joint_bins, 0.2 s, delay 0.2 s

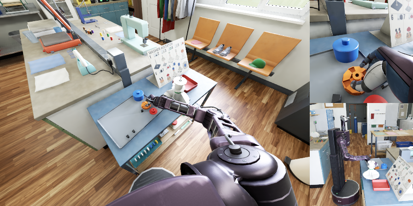R joints 36 42 -58 91 18 -41 97, 576 -145 838, 26 53 -81, 90 -44 0, 23, tips 13 15 104, 12 64 105, 6 37 62, -8 34 55, -18 33 50. Torso joints 707. Base. Head -22 51. Camera 121 -30 1422, 58 -23 -78, -37 -93 0

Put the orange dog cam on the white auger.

128 128 128 127 128 128 128 67 128 130 128 128 126 128 128 128 128 128 128 128 128 128 128 128 128 128 128 128 128
